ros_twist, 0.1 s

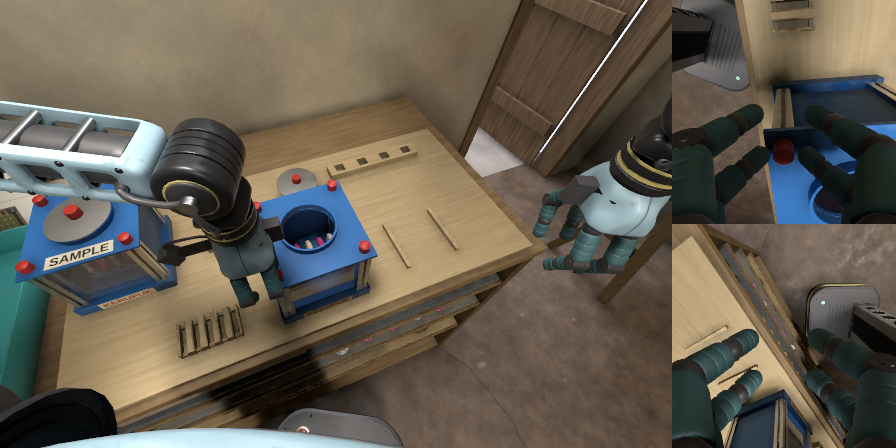R 378 -266 1104, 0 0 -100, -100 0 0, 36, tips 18 -26 131, 19 26 131, -19 26 131, -19 -26 131. L 310 141 1046, 2 -5 -100, 91 40 0, 30, tips 19 23 131, 19 -23 132, -19 -19 129, -19 19 129. Base. Head 7 54. Camera 126 9 1456, 58 7 -81, 13 -99 0

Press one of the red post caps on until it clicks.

right_twist: {linear: {x: 0.000, y: 0.000, z: 0.000}, angular: {x: 0.00, y: 0.00, z: 0.00}}
right_gripper: {position: 0.036}
right_thumb: {thumb_x: 0.000, thumb_y: 0.000, thumb_z: 0.000}
right_index: {index_x: 0.000, index_y: 0.000, index_z: 0.000}
right_middle: {middle_x: 0.000, middle_y: 0.000, middle_z: 0.000}
right_ring: {ring_x: 0.000, ring_y: 0.000, ring_z: 0.000}
left_twist: {linear: {x: 0.000, y: 0.000, z: 0.000}, angular: {x: 0.00, y: 0.00, z: 0.00}}
left_gripper: {position: 0.031}
left_thumb: {thumb_x: 0.000, thumb_y: 0.000, thumb_z: 0.000}
left_index: {index_x: 0.000, index_y: 0.000, index_z: 0.000}
left_middle: {middle_x: 0.000, middle_y: 0.000, middle_z: 0.000}
left_ring: {ring_x: 0.000, ring_y: 0.000, ring_z: 0.000}
cmd_vel: {linear: {x: 0.000, y: 0.000}, angular: {z: 0.00}}
head: {pan: 0.00, tilt: 0.00}
